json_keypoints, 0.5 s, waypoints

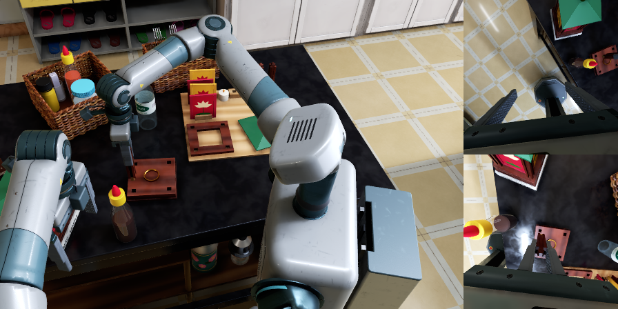R 559 -284 187, -1 0 -100, 27 -96 0, 23. L 515 96 378, 0 0 -100, 0 -100 0, 128. Base. Camera 152 528 1188, 8 -66 -75, -99 -17 4
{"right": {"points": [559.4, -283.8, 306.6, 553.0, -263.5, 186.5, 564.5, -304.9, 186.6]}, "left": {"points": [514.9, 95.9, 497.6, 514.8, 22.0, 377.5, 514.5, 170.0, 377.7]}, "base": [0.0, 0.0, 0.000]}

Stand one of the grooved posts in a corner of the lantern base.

{"right": {"points": [561.9, -277.7, 294.6, 559.0, -267.9, 174.6, 564.4, -287.3, 174.6]}, "left": {"points": [514.1, 95.1, 497.6, 514.2, 21.1, 377.6, 513.9, 169.1, 377.6]}, "base": [0.0, -0.2, 0.001]}
